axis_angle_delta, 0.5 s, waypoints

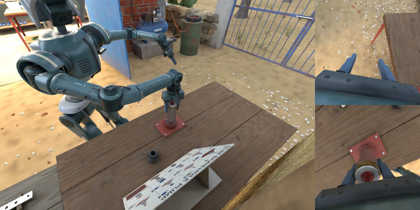R 575 -56 153, 0 0 -100, -87 -48 0, 57. L 533 441 195, 47 20 -86, 40 -91 1, 64. Base. Camera 603 -638 725, -14 71 -69, 98 18 -1

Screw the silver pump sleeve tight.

right rotation: 0.00 0.00 -1.00 8.0; gripper: 4.7
left position: 0.0 0.0 0.0
base: 0.0 0.0 0.0
